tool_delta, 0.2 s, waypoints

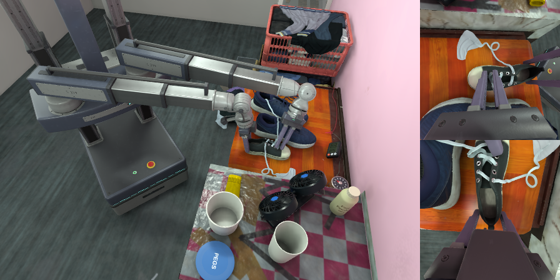R 159 880 644, 20 98 -5, -25 0 -97, 48. L 283 850 615, -32 85 -42, -94 -23 24, 12. Camera 912, -1 80 61, 100 1 0

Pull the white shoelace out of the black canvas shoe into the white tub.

R500501500500500500491 L499499500500500500488
